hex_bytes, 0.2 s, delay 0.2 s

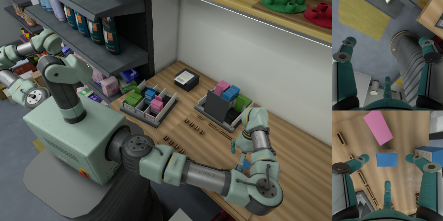R 338 819 436, 5 98 -17, -100 5 -2, 91, tips 0 -54 147, 46 27 147, -45 26 146. L -504 724 831, 0 100 0, 97 0 22, 142, tips 0 82 147, 71 -41 147, -71 -41 147. Base. Camera 929, 0 75 66, 100 -1 0

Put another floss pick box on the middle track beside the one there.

7F88008138008008007DE8008178007CB7E280081C7EE800800800800800800800000800800800800800800800800800800800800
